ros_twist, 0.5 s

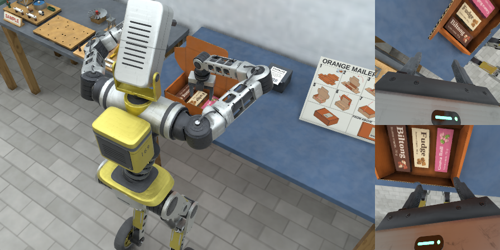R 419 -30 131, 6 5 -100, 26 -97 -3, 76. L 535 237 198, 9 -23 -97, -93 -37 0, 76. Base. Camera -628 -593 1285, 56 34 -75, 51 -86 -1

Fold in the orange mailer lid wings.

right_twist: {linear: {x: 0.021, y: -0.201, z: 0.095}, angular: {x: 0.10, y: -0.21, z: 0.96}}
right_gripper: {position: 0.076}
left_twist: {linear: {x: 0.001, y: -0.002, z: 0.000}, angular: {x: -0.01, y: 0.01, z: -0.01}}
left_gripper: {position: 0.076}
cmd_vel: {linear: {x: 0.000, y: 0.000}, angular: {z: 0.000}}
